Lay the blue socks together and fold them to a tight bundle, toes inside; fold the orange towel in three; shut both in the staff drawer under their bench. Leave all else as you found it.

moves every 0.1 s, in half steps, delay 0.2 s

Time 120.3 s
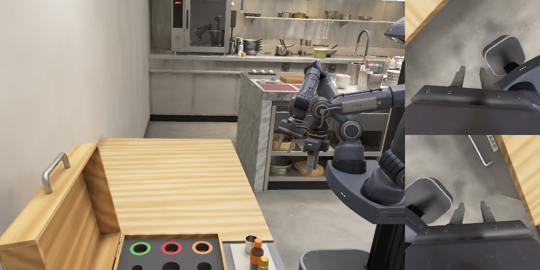C519 R598642610474597498413478543038e645561678 L604629529500600500559500581035e678552513

hold
hold
hold
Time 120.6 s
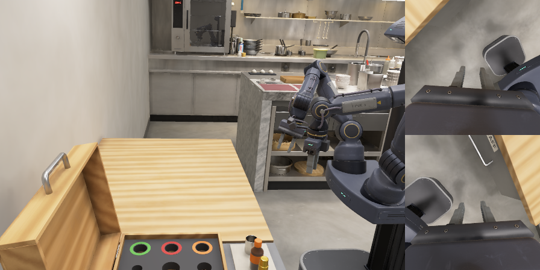C519 R598642610474597498413478543038e645561678 L604629529500600500559500581035e678552513

done
